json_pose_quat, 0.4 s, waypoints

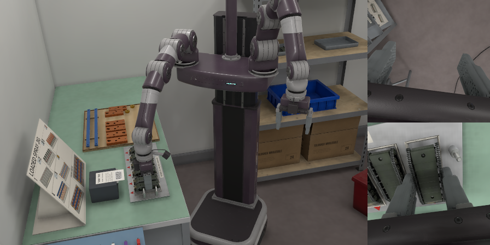R 581 -139 46, -1 0 -100, 81 59 -1, 41. L 375 384 292, 0 0 -100, 0 100 0, 94. Base. Camera 1686 585 1031, -79 -39 -48, -42 91 -5
{"right": {"position": [0.581, -0.139, 0.046], "rotation": [0.004, -0.453, -0.891, 0.003], "gripper": 0.041}, "left": {"position": [0.375, 0.384, 0.292], "rotation": [0.001, 0.000, -1.000, 0.000], "gripper": 0.094}, "base": [0.000, 0.000, 0.000]}

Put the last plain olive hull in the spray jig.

{"right": {"position": [0.580, -0.139, 0.041], "rotation": [0.003, -0.453, -0.891, 0.003], "gripper": 0.032}}
